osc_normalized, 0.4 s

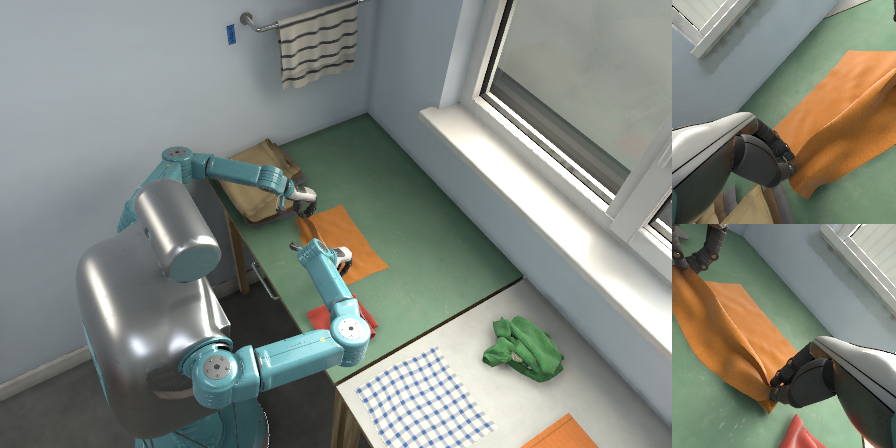R 547 17 853, 0 0 -100, 99 15 0, 0, tips 15 37 126, 23 50 126, 4 51 126. L 571 262 853, 0 0 -100, -99 10 0, 0, tips 15 -40 123, 21 -54 125, 4 -53 124. Base. Camera 35 -736 2218, 34 52 -78, 86 -52 3

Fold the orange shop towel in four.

[-0.068, -0.001, -0.069, -0.018, 0.053, 0.000, 1.00, 0.000, 0.000, 0.000, 0.000, 0.000, 0.000, 0.000, 0.000, 0.000, -0.058, 0.000, -0.086, 0.014, 0.059, 0.000, 1.00, 0.000, 0.000, 0.000, 0.000, 0.000, 0.000, 0.000, 0.000, 0.000, 0.000, 0.000, 0.000]
